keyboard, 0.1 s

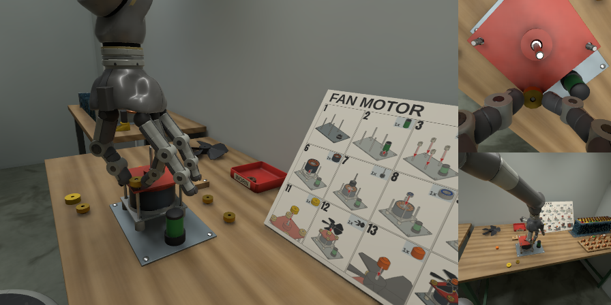R -150 194 416, 4 100 -1, 99 -4 -16, 18, tips 0 -24 176, 30 95 176, 0 18 178, -30 105 172. Camera 1111, 2 33 94, 100 -5 0

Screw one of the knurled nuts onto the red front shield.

> z5 thumb 0 -1 0 middle 0 2 0 ring 0 -2 1
